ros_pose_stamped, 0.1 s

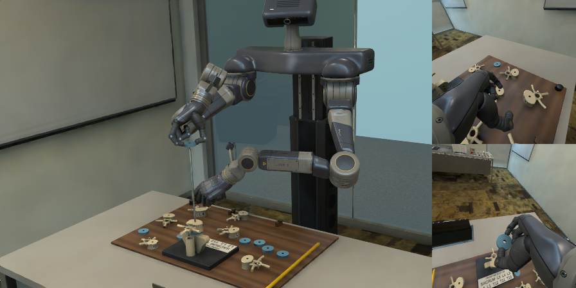R 636 6 357, 24 35 -91, 82 -57 0, 18, tips 18 24 107, 17 69 108, 6 45 63, -10 43 56, -22 42 51. L 432 -113 93, -30 -43 -86, -82 57 0, 38, tips 15 -10 114, 15 -83 115, 6 -44 74, -10 -40 66, -21 -39 60. Base. Camera 1765 1023 780, -75 -61 -27, -62 78 -6
right_pose: {position: {x: 0.6362, y: 0.0062, z: 0.3567}, orientation: {x: -0.866, y: -0.451, z: -0.191, w: 0.102}}
right_gripper: {position: 0.0180}
right_thumb: {thumb_x: 0.0176, thumb_y: 0.0239, thumb_z: 0.1065}
right_index: {index_x: 0.0173, index_y: 0.0690, index_z: 0.1077}
right_middle: {middle_x: 0.0062, middle_y: 0.0446, middle_z: 0.0629}
right_ring: {ring_x: -0.0104, ring_y: 0.0432, ring_z: 0.0557}
right_little: {little_x: -0.0222, little_y: 0.0423, little_z: 0.0507}
left_pose: {position: {x: 0.4320, y: -0.1132, z: 0.0932}, orientation: {x: 0.448, y: -0.853, z: 0.125, w: 0.238}}
left_gripper: {position: 0.0381}
left_thumb: {thumb_x: 0.0148, thumb_y: -0.0103, thumb_z: 0.1138}
left_index: {index_x: 0.0147, index_y: -0.0833, index_z: 0.1151}
left_middle: {middle_x: 0.0061, middle_y: -0.0435, middle_z: 0.0741}
left_ring: {ring_x: -0.0096, ring_y: -0.0400, ring_z: 0.0661}
left_little: {little_x: -0.0210, little_y: -0.0387, little_z: 0.0598}
base: {forward: 0.0000, left: 0.0000, turn_left: 0.000}

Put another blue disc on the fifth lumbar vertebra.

right_pose: {position: {x: 0.6361, y: 0.0063, z: 0.3562}, orientation: {x: -0.866, y: -0.451, z: -0.192, w: 0.102}}
right_gripper: {position: 0.0025}
right_thumb: {thumb_x: 0.0181, thumb_y: 0.0294, thumb_z: 0.1045}
right_index: {index_x: 0.0182, index_y: 0.0629, index_z: 0.1055}
right_middle: {middle_x: 0.0062, middle_y: 0.0447, middle_z: 0.0632}
right_ring: {ring_x: -0.0105, ring_y: 0.0436, ring_z: 0.0556}
right_little: {little_x: -0.0218, little_y: 0.0422, little_z: 0.0507}
left_pose: {position: {x: 0.4063, y: -0.1554, z: 0.0815}, orientation: {x: 0.410, y: -0.868, z: 0.119, w: 0.252}}
left_gripper: {position: 0.0383}
left_thumb: {thumb_x: 0.0148, thumb_y: -0.0100, thumb_z: 0.1140}
left_index: {index_x: 0.0149, index_y: -0.0834, index_z: 0.1153}
left_middle: {middle_x: 0.0062, middle_y: -0.0437, middle_z: 0.0736}
left_ring: {ring_x: -0.0096, ring_y: -0.0400, ring_z: 0.0659}
left_little: {little_x: -0.0213, little_y: -0.0392, little_z: 0.0596}
base: {forward: -0.0002, left: -0.0002, turn_left: 0.000}
